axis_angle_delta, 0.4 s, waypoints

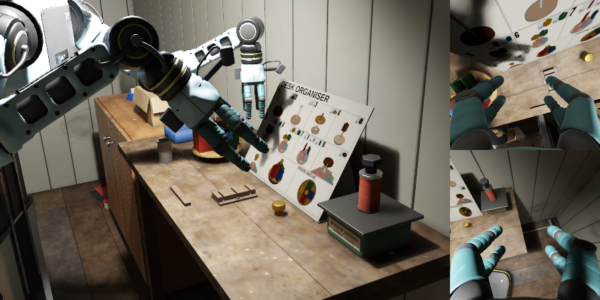R 473 -358 329, 68 10 -73, 14 -99 0, 69, tips 19 -42 131, 19 43 131, -19 42 131, -19 -42 131. L 545 260 211, 0 0 -100, 1 -100 0, 65, tips 18 41 131, 19 -41 131, -19 -41 131, -19 41 131. Base. Camera 429 -1030 567, 2 94 -34, 100 -4 -5

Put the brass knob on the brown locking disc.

right position: -0.1 -0.1 0.0; rotation: 0.35 -0.79 0.51 0.1; gripper: 6.9; thumb: 0.0 0.0 0.0; index: 0.0 0.0 0.0; middle: 0.0 0.0 0.0; ring: 0.0 -0.1 0.0
left position: -0.1 -0.1 0.1; rotation: 0.82 -0.53 0.20 0.1; gripper: 6.5; thumb: 0.0 0.0 0.0; index: 0.0 0.0 0.0; middle: 0.0 0.0 0.0; ring: 0.0 0.0 0.0
base: 0.4 -9.8 -5.9
